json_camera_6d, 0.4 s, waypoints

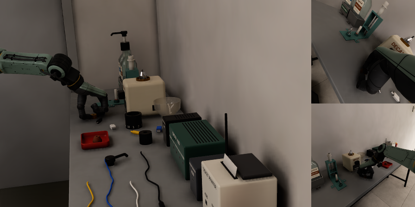R -235 58 1784, 6 96 27, 81 -21 55, 10, tips 22 34 129, 24 75 131, 8 53 90, -14 49 80. Camera 528, -6 -96 -27
{"arm": {"position": [-0.235, 0.058, 1.784], "rotation": [-0.583, -0.185, 0.791, 0.810, -0.209, 0.548], "gripper": 0.010, "thumb": [0.022, 0.034, 0.129], "index": [0.024, 0.075, 0.131], "middle": [0.008, 0.053, 0.090], "ring": [-0.014, 0.049, 0.080]}}

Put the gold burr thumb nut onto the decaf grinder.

{"arm": {"position": [-0.235, 0.059, 1.784], "rotation": [-0.584, -0.184, 0.791, 0.809, -0.209, 0.549], "gripper": 0.000, "thumb": [0.023, 0.040, 0.126], "index": [0.025, 0.068, 0.128], "middle": [0.008, 0.052, 0.087], "ring": [-0.014, 0.049, 0.077]}}
